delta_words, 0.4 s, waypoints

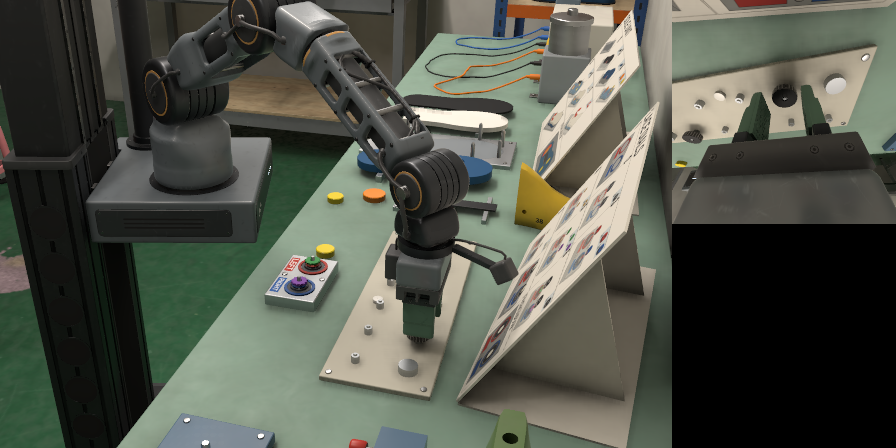R 108 570 838, 0 100 0, -29 0 -96, 40. Base. Camera 1469, 0 46 89, 100 1 0

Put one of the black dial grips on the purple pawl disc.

R down 16 tipaway 0 B500500500
